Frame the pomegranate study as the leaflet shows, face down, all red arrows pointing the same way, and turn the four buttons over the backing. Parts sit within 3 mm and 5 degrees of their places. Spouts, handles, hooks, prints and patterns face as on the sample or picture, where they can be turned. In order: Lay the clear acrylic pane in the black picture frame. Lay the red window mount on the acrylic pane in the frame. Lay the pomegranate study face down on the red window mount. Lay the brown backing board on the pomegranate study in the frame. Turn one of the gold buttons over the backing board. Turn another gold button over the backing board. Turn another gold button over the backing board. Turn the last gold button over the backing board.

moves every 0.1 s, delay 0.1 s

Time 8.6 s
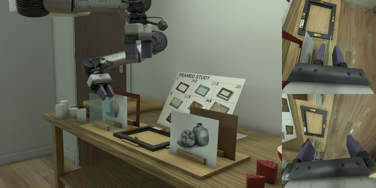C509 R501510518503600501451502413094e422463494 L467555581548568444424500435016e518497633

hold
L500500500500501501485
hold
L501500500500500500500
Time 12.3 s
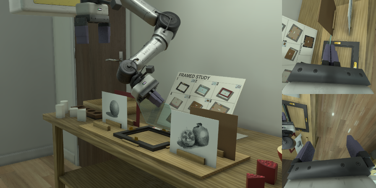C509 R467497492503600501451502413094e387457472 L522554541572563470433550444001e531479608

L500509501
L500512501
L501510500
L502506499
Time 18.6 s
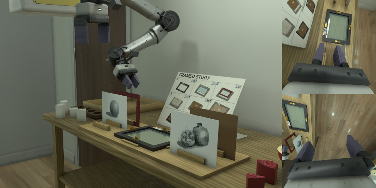C509 R467497492503600501451502413094e387457472 L494547602547568444424500436031e534471658

L499505501
hold
hold
hold
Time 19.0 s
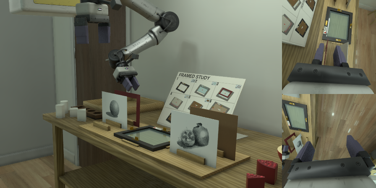C509 R467497492503600501451502413094e387457472 L494548603547568444424500435031e534472658

L500504499
L500508499
L500514500
L500517500500500500485
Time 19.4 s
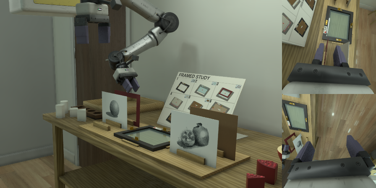C509 R467497492503600501451502413094e387457472 L494551603547568444424500435031e533473657

L500515500
L500510500500500500470
L500505500
hold
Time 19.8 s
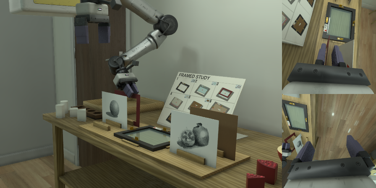C509 R467497492503600501451502413094e387457472 L494556603547568444424500435012e532476655

hold
hold
L500500500
L500499500
L500496500
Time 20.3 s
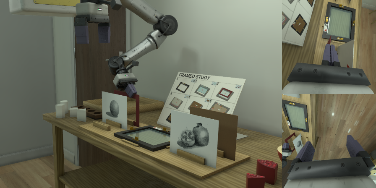C509 R467497492503600501451502413094e387457472 L494556603547568444424500435001e532476655

L500492500
L500484500
L501478499
L503474495501500500500e507486503
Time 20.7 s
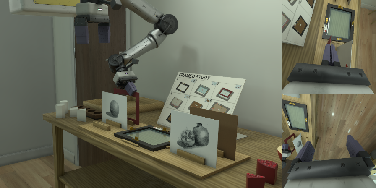C509 R467497492503600501451502413094e387457472 L494550602547568444424500435002e533473658

L506475488502500499500e508487497
L512480476503500496500
L517488466505500495500
L521495456506500494500
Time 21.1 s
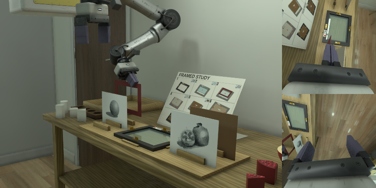C509 R467497492503600501451502413094e387457472 L497542596550568446424505436001e537469654

L524499451507500493500
L525502449508500492500e505504456
L525503447509500491500
L524504447510500491500
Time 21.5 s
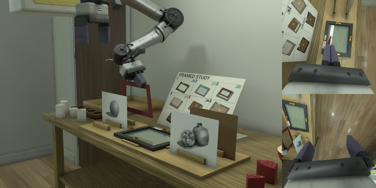C509 R467497492503600501451502413094e387457472 L507542576557568454425520437001e539471637

L523506448510499491500
L522509449510499490500
L521511449510500490500
L517513457508500492500e489505457
